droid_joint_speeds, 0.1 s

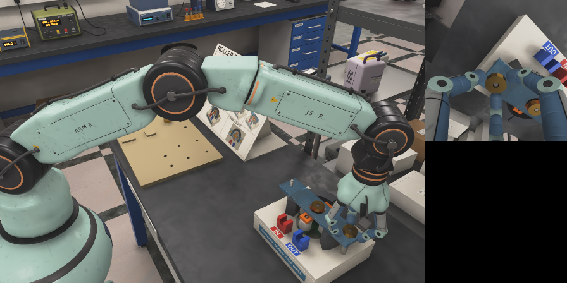R joints 53 55 50 5 72 -137, 404 -533 139, 0 0 -100, 12 99 0, 34, tips 0 -25 147, 22 12 147, -22 12 147. Torso joints 302. Base. Camera -112 -650 691, 58 58 -58, 70 -72 -3

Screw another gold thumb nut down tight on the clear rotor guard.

[0.00, 0.01, -0.03, 0.00, 0.03, -1.47, 0.83, 0.000, 0.000, 0.000, -0.010, 0.001, 0.000, 0.000, 0.000, 0.000, 0.000, 0.000, 0.000, 0.00]
